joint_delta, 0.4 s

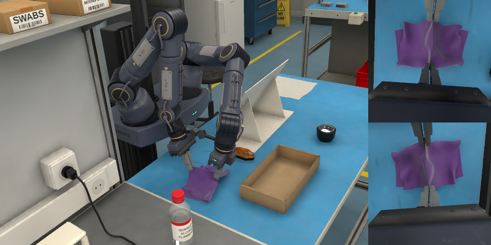R joints -27 50 -34 140 -16 -21 14, 342 -189 59, 29 3 -96, 11 -99 0, 2. L joints -23 87 30 53 -41 72 -117, 456 -175 57, -23 -2 -97, -10 99 0, 3. Torso joints 587. Base. Camera 1130 -1091 880, -59 66 -47, 78 63 -8

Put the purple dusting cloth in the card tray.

R497493499500499507500499 L500496501502502503500497 B500500500
